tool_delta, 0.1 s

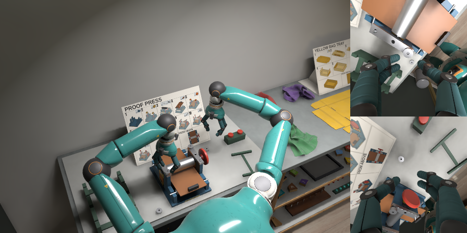R 178 1000 1139, 0 100 1, 89 0 -46, 36, tips 0 -27 145, 12 26 146, -12 26 147. L -39 986 890, -2 100 -3, 84 0 -54, 37, tips 0 28 145, 12 -26 147, -12 -26 146. Base. Camera 1177, 0 63 78, 100 0 0

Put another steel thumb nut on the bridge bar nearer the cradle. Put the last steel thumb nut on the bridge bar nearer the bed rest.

R502498509500500485501t500501500i500500500m500500500 L493502508500500485501t500500500i500500500m500500500 B500500500
